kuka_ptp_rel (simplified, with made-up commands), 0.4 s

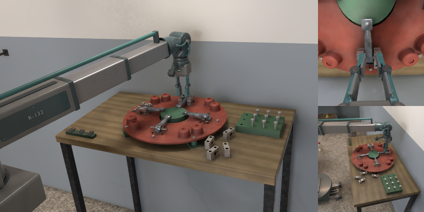R joints 16 93 205 195 0 -93 -16, 874 -241 912, 0 0 -100, 0 100 0, 22. Torso joints 597. Camera -374 -805 1468, 80 44 -41, 44 -89 -9

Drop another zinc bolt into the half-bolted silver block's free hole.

PTP_REL {A1 7.01, A2 -0.04, A3 2.8, A4 3.0, A5 -0.02, A6 0.06, A7 -7.01}
